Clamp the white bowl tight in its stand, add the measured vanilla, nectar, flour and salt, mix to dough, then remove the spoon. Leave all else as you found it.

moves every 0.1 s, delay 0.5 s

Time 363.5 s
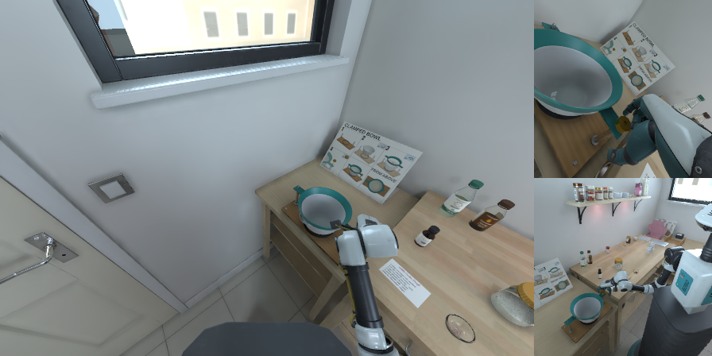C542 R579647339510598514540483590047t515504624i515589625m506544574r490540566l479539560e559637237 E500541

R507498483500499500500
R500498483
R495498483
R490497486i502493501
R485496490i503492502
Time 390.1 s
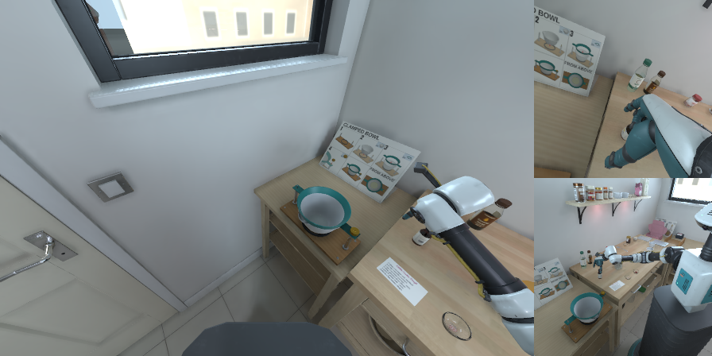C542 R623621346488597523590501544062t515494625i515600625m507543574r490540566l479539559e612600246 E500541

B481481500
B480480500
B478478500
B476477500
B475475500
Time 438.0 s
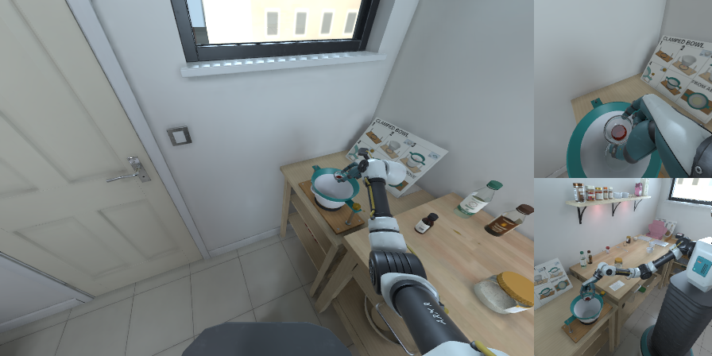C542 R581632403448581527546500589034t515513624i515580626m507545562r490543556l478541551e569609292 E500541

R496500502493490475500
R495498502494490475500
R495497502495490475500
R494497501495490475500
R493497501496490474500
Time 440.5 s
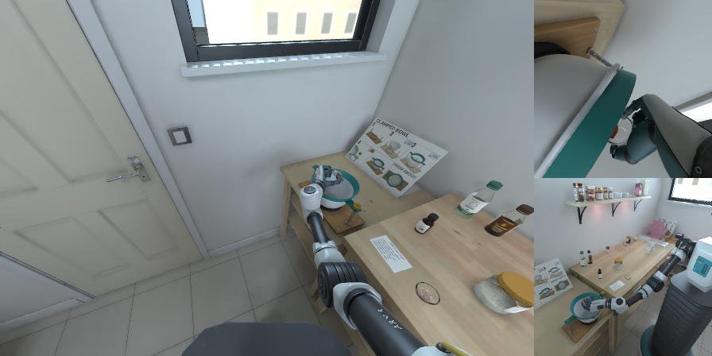C542 R574633405594505534466500594034t514513624i516580625m507545562r490543556l478541551e542619288 E500541

hold
hold
hold
hold
hold
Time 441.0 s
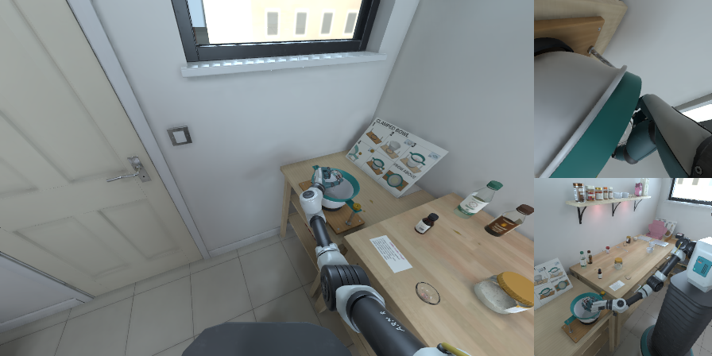C542 R574633405593499536464500593034t515513624i516579625m507545562r490543556l478541551e543620287 E500541

hold
hold
hold
hold
hold
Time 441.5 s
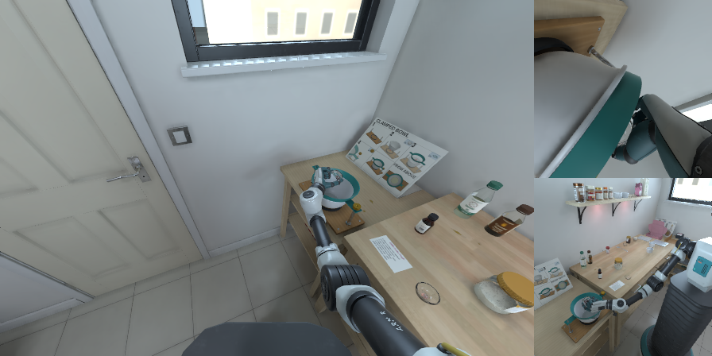C542 R574633405593499536464500593034t515513624i516579625m507545562r490543556l478541551e543620287 E500541

hold
hold
hold
hold
Rt502514499i500488499
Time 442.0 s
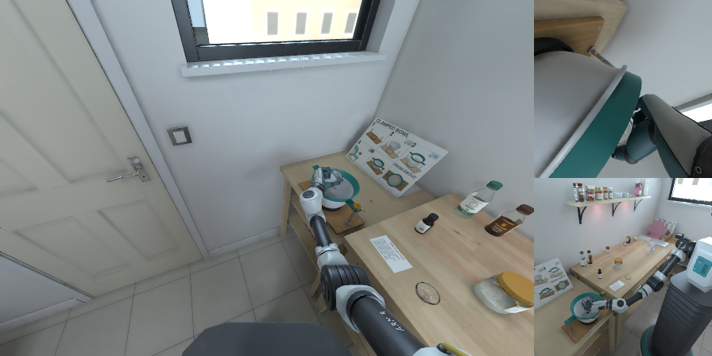C542 R574633405593499536464500593034t515513624i516579625m507545562r490543556l478541551e543620287 E500541

hold
hold
hold
hold
hold
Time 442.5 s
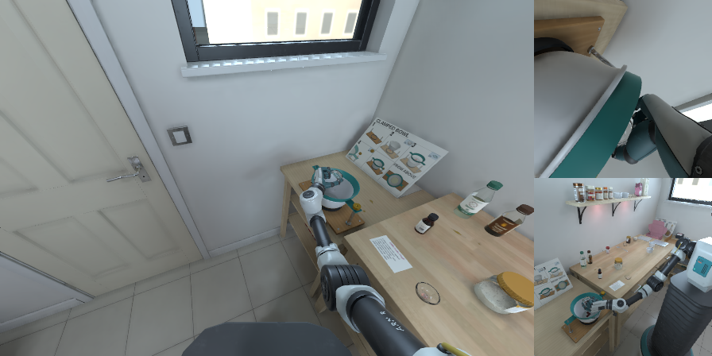C542 R574633405593499536464500593034t515513624i516579625m507545562r490543556l478541551e543620287 E500541

hold
Rt500512498i502486498
hold
R499497498
hold
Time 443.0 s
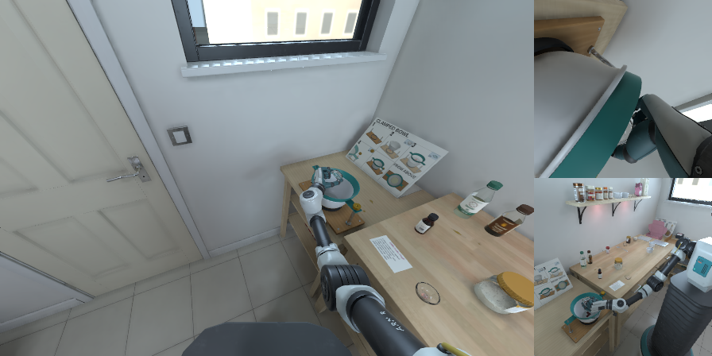C542 R574633405593499536464500593034t516514625i514580625m507545562r490543556l478541551e543620287 E500541

hold
hold
hold
Rt499514499i501488499
hold
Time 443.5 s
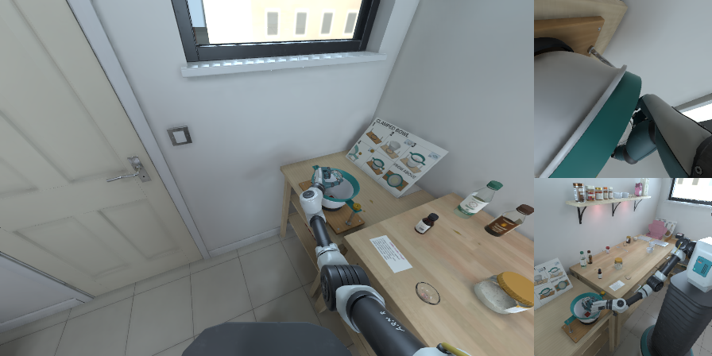C542 R574633405593499536464500593034t516513624i515579625m507545562r490543556l478541551e543620287 E500541

hold
hold
hold
hold
hold
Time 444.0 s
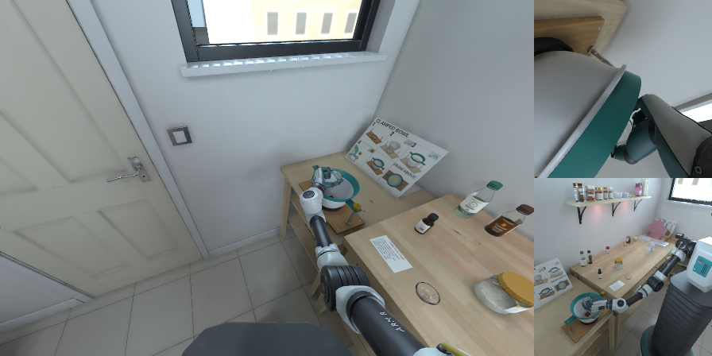C542 R574633405593499536464500593034t516513624i515579625m507545562r490543556l478541551e543620287 E500541

hold
hold
hold
R500496500499502504500
R501495500498504509500
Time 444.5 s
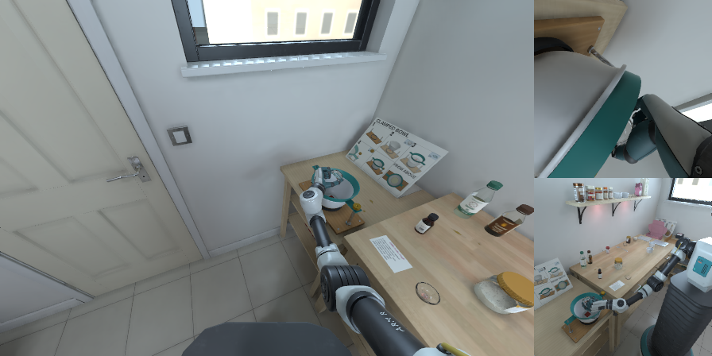C542 R574633405593499536464500593034t515513624i515580625m507545562r490543556l478541551e543620287 E500541

R502493501497505513500
R503493501496506516500
R504492502495507518500
R503493502495508518500
R503493501495508518500t502513499
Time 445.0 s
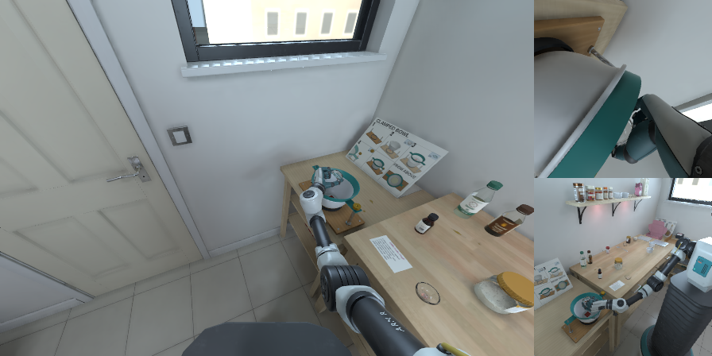C542 R574633405594501535465500594034t515513624i515580625m507545562r490543556l478541551e543620287 E500541

R504494500496507518500
R504494500497507519500
R505495500497507519500
R506494500498508519500
R506495500498508519500
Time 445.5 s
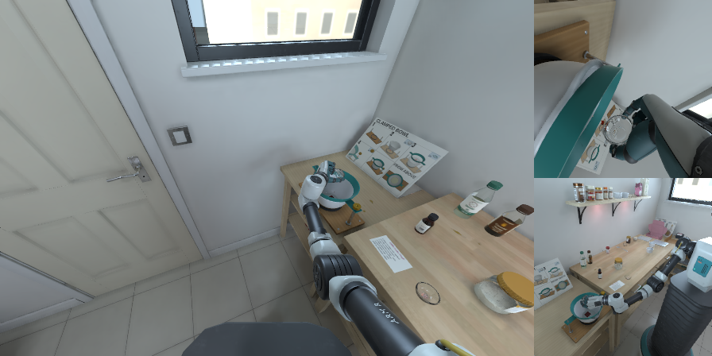C542 R576632406593529524475499597034t515513624i515580625m507545562r490543556l478541551e538615293 E500541

R506496500498507519500
R506496499499507519500
R506497498500507518500
R506497498501508518500t500513498
R506498498501508519500
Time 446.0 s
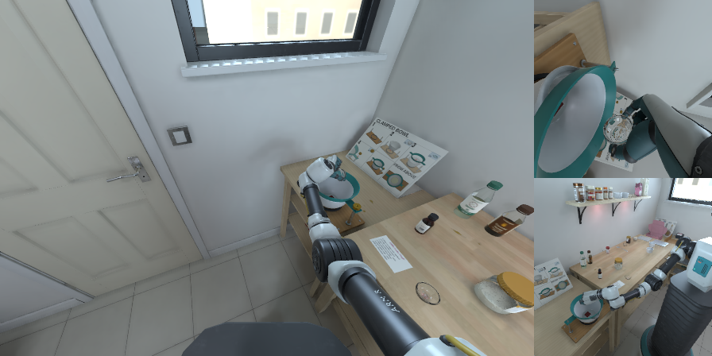C542 R579631406580559510488499599034t516513625i515580625m507545562r490543556l478541551e538608299 E500541

R506498498501507519500
R505498497501507519500
R504497497502507519500
R503497497503507518500
R503498496503507518500
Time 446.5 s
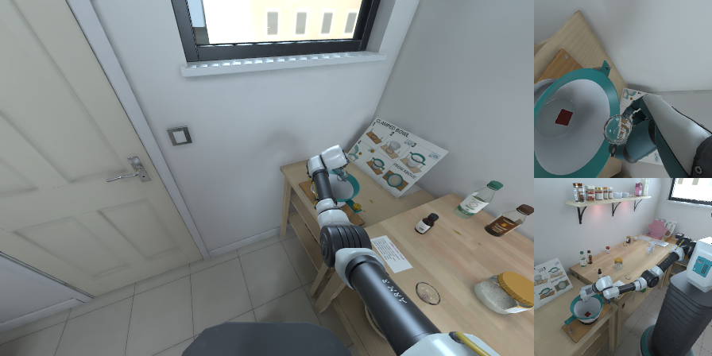C542 R581632406557582500501499600034t516513625i515580625m507545562r490543556l478541551e543601304 E500541

R501498495503507518500
R501497494503506519500
R496493490501502519500
R492487485499497518500
R486481480497492517500
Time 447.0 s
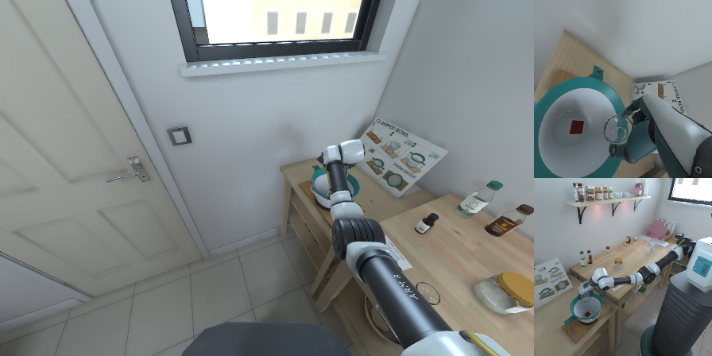C542 R583632405527596497514499599034t516514624i515580625m507545562r490543556l478541551e550598306 E500541

R483479477496489516500
R482478475495487515500
R483479476495487514500
R484481479496489513500
R487484482496491511500
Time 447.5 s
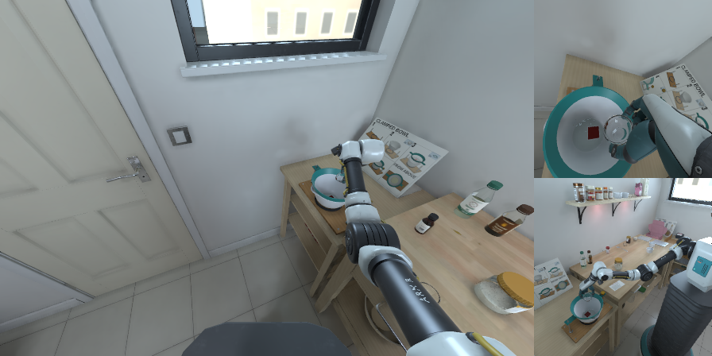C542 R581630401494600498520503598034t516514624i515580625m507545562r490543556l478541551e558600303 E500541

R490488487497493508500
R494491492498495505500
hold
R498497498t499513499
hold
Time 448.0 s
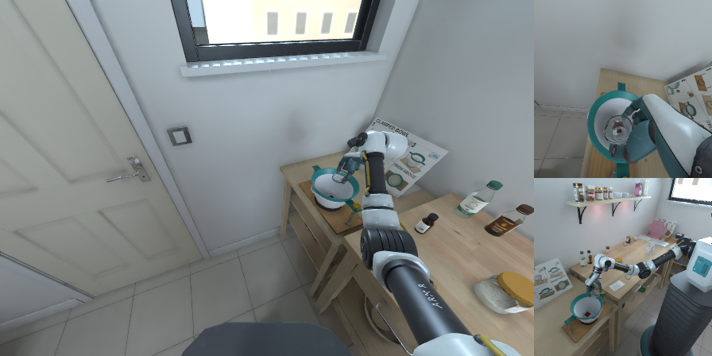C542 R572621390471595487498512599034t516514624i515580625m507545562r490543556l478541551e566601300 E500541

hold
hold
hold
hold
B499500496
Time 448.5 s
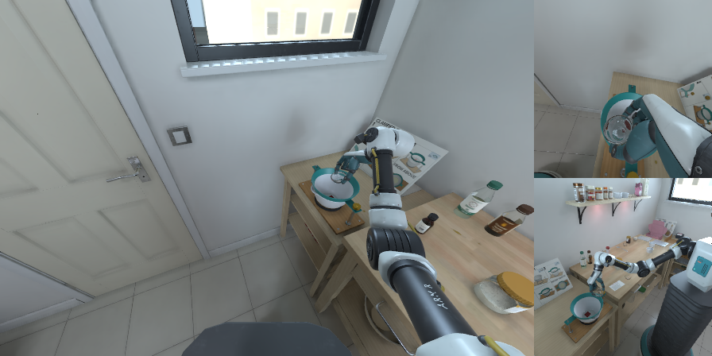C542 R569618386464592482489515598034t515514624i515580625m507545562r490543556l478541551e568600300 E500541

Rt502513498 B498500487
B496499475
R500498497 B495499464
B493499454
B491498444
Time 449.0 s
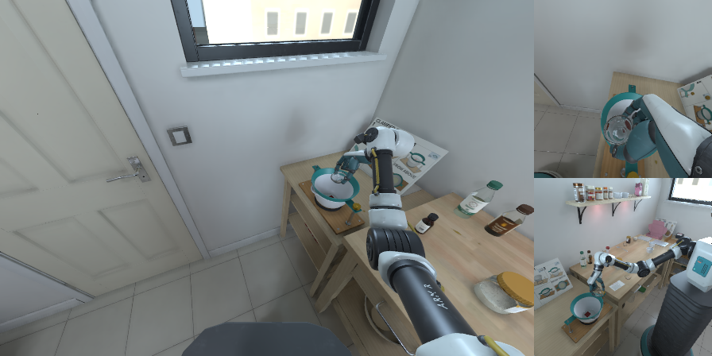C542 R569618386464592482489515598034t514514624i515580625m507545562r490543556l478541551e568600300 E500541

B490498438
B490498431
B489499427
B488498422
B488498422
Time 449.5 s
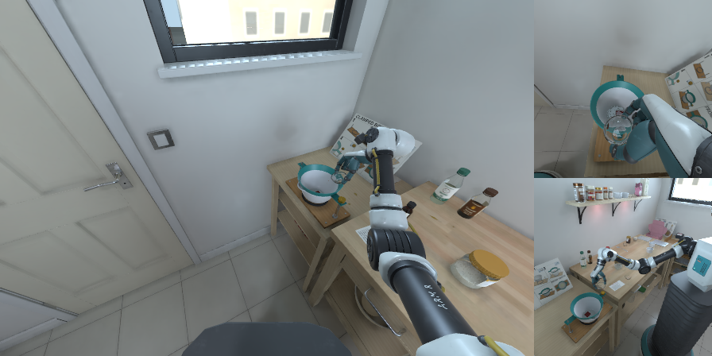C542 R570618386464592482490515598034t515514624i515580625m507545562r490543556l478541551e569600299 E500541

B488498423
B488499425
B489499428
B490498435
B491498440
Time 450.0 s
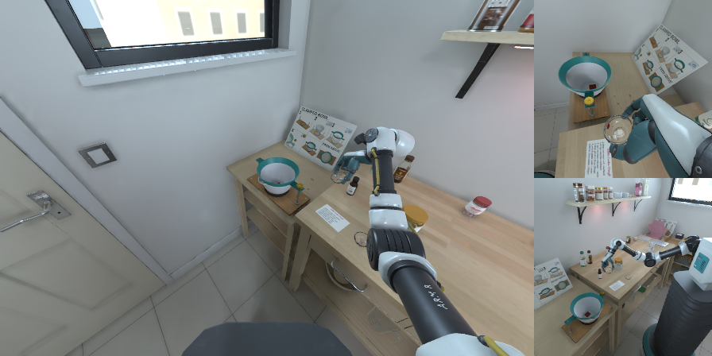C542 R569618386464592482489515598034t515514624i515580625m507545562r490543556l478541551e569600300 E500541

B492499449
B494499458
B495499468
B497499479
B499500490
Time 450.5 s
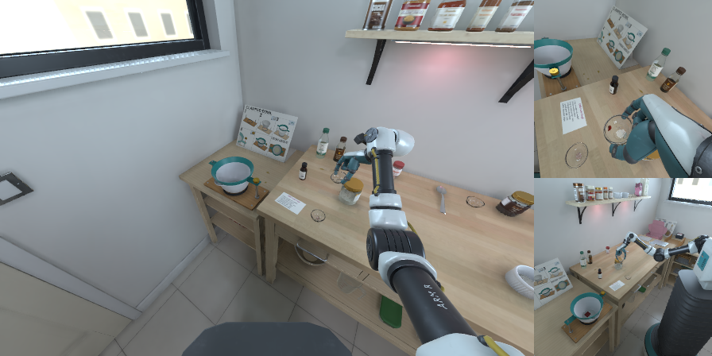C542 R569618386464592482489515598034t515514624i515580625m507545562r490543556l478541551e568600300 E500541

hold
hold
hold
hold
hold
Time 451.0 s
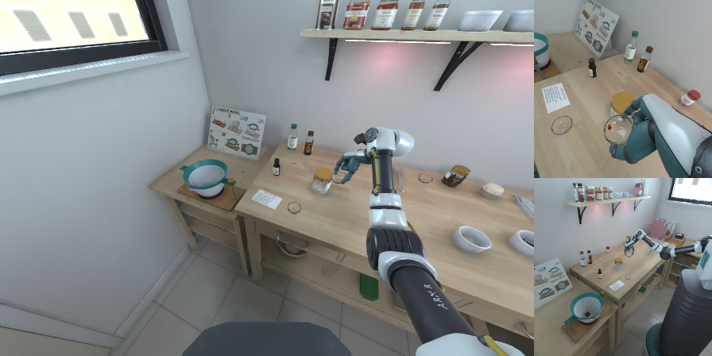C542 R569618386464592482490515598034t515514624i515580625m507545562r490543556l478541551e568600300 E500541

hold
hold
hold
hold
hold
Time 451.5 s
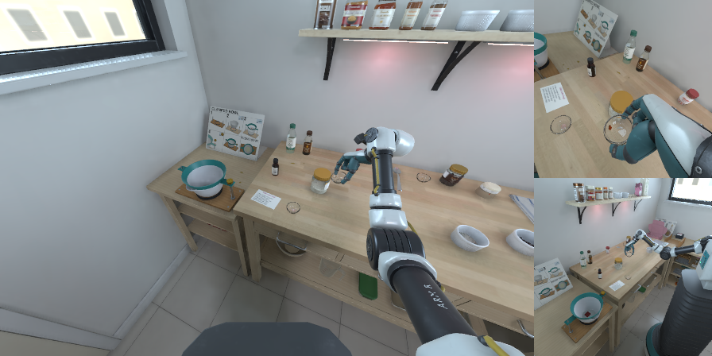C542 R569618386464592482489515598034t515514624i515580625m507545562r490543556l478541551e569600300 E500541

hold
hold
hold
hold
R496504493500497502500
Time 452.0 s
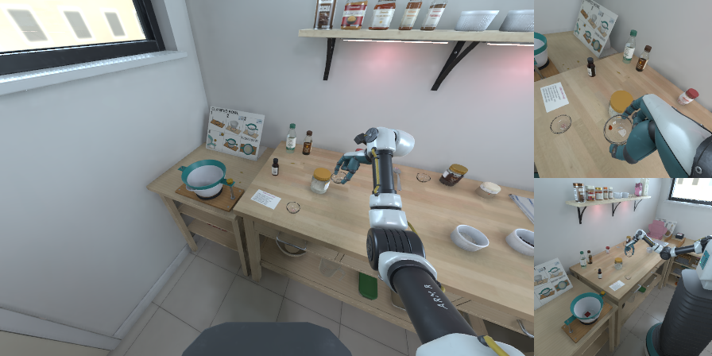C542 R569618386464592482489515598034t515514624i515580625m507545562r490543556l478541551e569600300 E500541

R492511487501494505500
R489520480501490508500
R486525476501488511500
R485528473501486512500
R484528472501486512500
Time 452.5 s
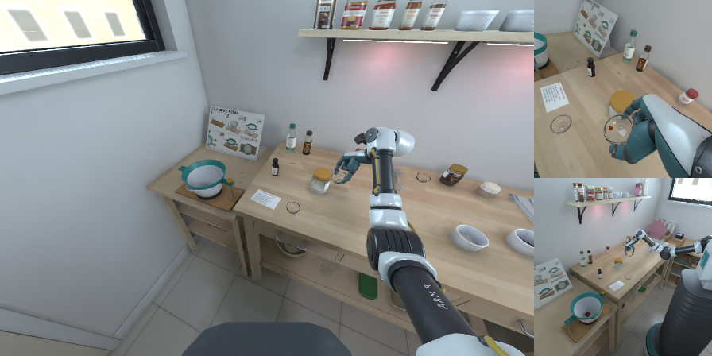C542 R569618386464592482489515598034t515514624i515580625m507545562r490543556l478541551e569600300 E500541

R484528473501486512500
R483529473501486512500
R485529475501487511500
R487530477501488510500
R491529485501492507500
